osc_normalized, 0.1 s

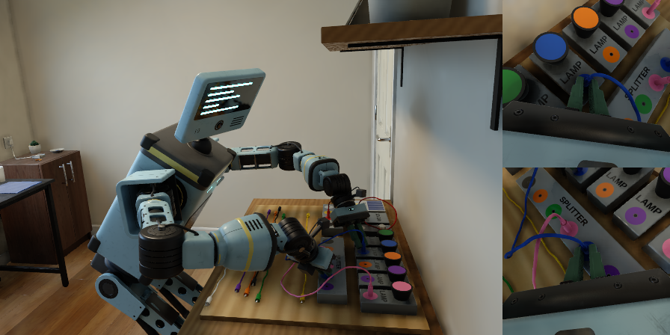R 559 -271 66, 34 59 -73, 87 -49 2, 11. L 666 -96 67, 35 -59 -73, -86 -51 0, 11. Base. Camera 588 -1313 631, -20 95 -25, 98 19 -6

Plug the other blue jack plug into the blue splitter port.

[-0.003, 0.001, -0.009, 0.000, 0.000, 0.000, 1.00, 0.001, -0.001, 0.009, 0.000, 0.000, 0.000, 1.00, 0.000, 0.000, 0.000]
